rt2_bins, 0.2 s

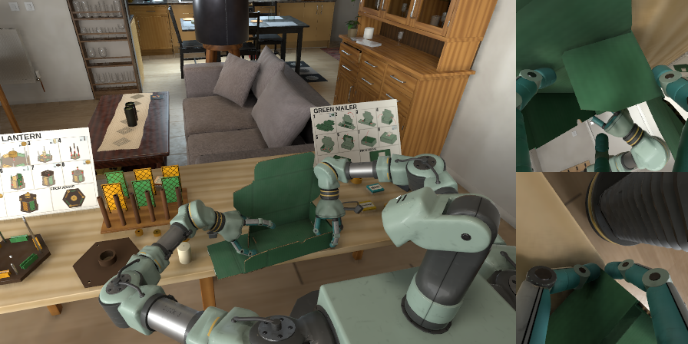R 485 -99 819, -44 2 -90, -43 88 23, 6, tips 0 -11 141, 10 7 144, -9 7 141. L 540 136 858, 13 -81 -57, 98 17 -2, 111, tips 0 65 146, 53 -32 147, -55 -32 147. Base. Camera -199 310 1605, 81 -19 -56, -22 -98 1

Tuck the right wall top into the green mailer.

0 128 128 126 129 136 127 255 129 127 130 125 124 125 133 134 128 128 128 128 128 128 128 34 128 128 128 128 128 128 128 128 128 128 128 128
